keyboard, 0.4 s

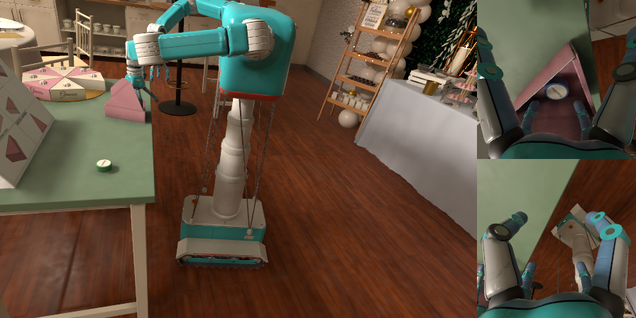R -356 471 1443, -1 99 -14, 100 0 -3, 105, tips 0 -60 123, 59 0 123, 0 59 123, -60 0 123. L -368 502 1141, -2 99 -11, 80 8 60, 126, tips 0 98 106, 99 0 106, 0 -51 123, -52 0 124. Base. Camera 1346, 8 52 85, 99 -15 0

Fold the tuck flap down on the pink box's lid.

L> a15 r54 w1 i2 q8
